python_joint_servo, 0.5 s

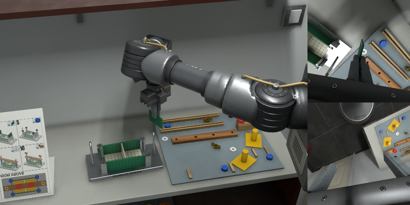R joints 155 6 -125 119 -34 46 -154, 382 -62 450, 0 0 -100, 0 100 0, 110. L joints 97 62 -117 84 -69 6 -26, 492 543 134, 1 0 -100, 67 -74 1, 3. Torso joints 843. Base. Camera -712 527 1066, 81 2 -59, 1 -100 -1
right.servo_j([2.712, 0.098, -2.188, 2.070, -0.590, 0.796, -2.694])
right.gripper.move(0.110)
left.servo_j([1.691, 1.083, -2.048, 1.461, -1.202, 0.096, -0.456])
left.gripper.move(0.003)
torso.move(0.843)
base.move(0.000, 0.000, 0.000)

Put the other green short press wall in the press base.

right.servo_j([2.711, 0.098, -2.190, 2.068, -0.591, 0.796, -2.697])
left.servo_j([1.768, 1.362, -2.083, 1.698, -1.251, 0.002, -0.956])
left.gripper.move(0.000)
